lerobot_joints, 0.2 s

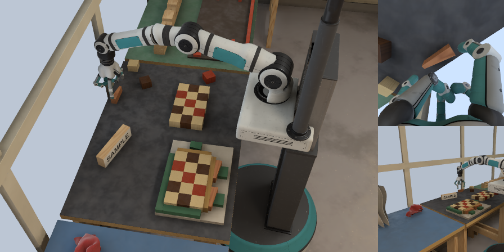R joints 5 72 41 0 67 -7, 796 -55 70, 0 1 -100, 100 4 0, 39, tips 0 28 100, 62 -20 146, 16 22 109, -16 22 109, -62 -20 147. Torso joints 724. Base. Camera 70 1266 1467, 17 -63 -76, -97 -25 -1
{"j1.pos": 4.5, "j2.pos": 71.6, "j3.pos": 41.5, "j4.pos": 0.5, "j5.pos": 66.6, "j6.pos": -7.2, "grip.pos": 25, "thumb_x.pos": 0.0, "thumb_y.pos": 28.1, "thumb_z.pos": 100.4, "index_x.pos": 62.0, "index_y.pos": -20.1, "index_z.pos": 146.2, "middle_x.pos": 15.6, "middle_y.pos": 21.9, "middle_z.pos": 108.6, "ring_x.pos": -15.9, "ring_y.pos": 22.0, "ring_z.pos": 108.6, "little_x.pos": -61.9, "little_y.pos": -20.3, "little_z.pos": 146.7, "t1.pos": 724.1, "forward.pos": 0.0, "left.pos": 0.0, "turn_left.pos": 0.0}

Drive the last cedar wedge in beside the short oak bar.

{"j1.pos": 4.7, "j2.pos": 74.1, "j3.pos": 40.0, "j4.pos": 0.4, "j5.pos": 65.9, "j6.pos": -7.1, "grip.pos": 24, "thumb_x.pos": 0.0, "thumb_y.pos": 28.1, "thumb_z.pos": 100.4, "index_x.pos": 62.3, "index_y.pos": -20.3, "index_z.pos": 146.2, "middle_x.pos": 15.6, "middle_y.pos": 21.9, "middle_z.pos": 108.7, "ring_x.pos": -16.0, "ring_y.pos": 22.1, "ring_z.pos": 108.7, "little_x.pos": -62.3, "little_y.pos": -20.3, "little_z.pos": 146.7, "t1.pos": 724.0, "forward.pos": -0.1, "left.pos": -0.1, "turn_left.pos": 0.0}
